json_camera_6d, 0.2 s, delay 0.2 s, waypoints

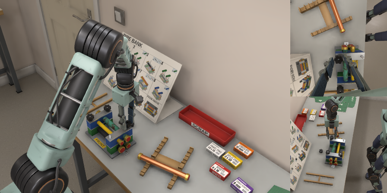R -73 102 1226, 0 78 63, -59 51 -63, 38. Base. Camera 974, 0 -78 -63
{"arm": {"position": [-0.073, 0.102, 1.226], "rotation": [0.810, 0.370, -0.456, -0.587, 0.506, -0.632], "gripper": 0.038}, "base": [0.000, 0.000, 0.000]}

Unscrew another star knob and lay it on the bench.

{"arm": {"position": [-0.073, 0.101, 1.226], "rotation": [0.421, 0.571, -0.705, -0.907, 0.260, -0.331], "gripper": 0.038}, "base": [0.000, 0.000, 0.000]}
